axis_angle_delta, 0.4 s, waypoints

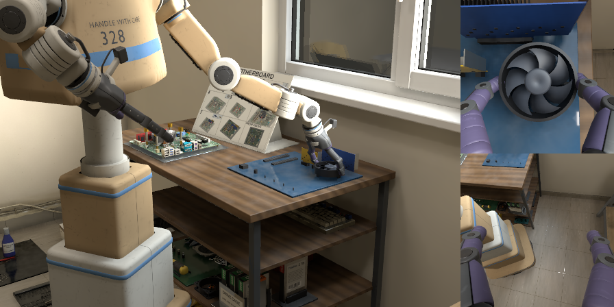R 325 -312 369, 19 74 -65, 93 -35 -12, 126, tips 0 -74 146, 0 74 147. L 465 539 35, 23 41 -88, 87 -49 0, 87, tips 0 53 146, 0 -50 147. Base. Camera 921 -1224 651, -39 87 -30, 91 41 -1

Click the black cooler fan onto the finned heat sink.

right position: 0.0 0.0 0.0
left position: -0.1 0.0 2.4; rotation: 0.30 0.95 -0.10 0.1; gripper: 7.2; thumb: 0.0 -3.1 -0.4; index: 0.0 4.6 -1.0
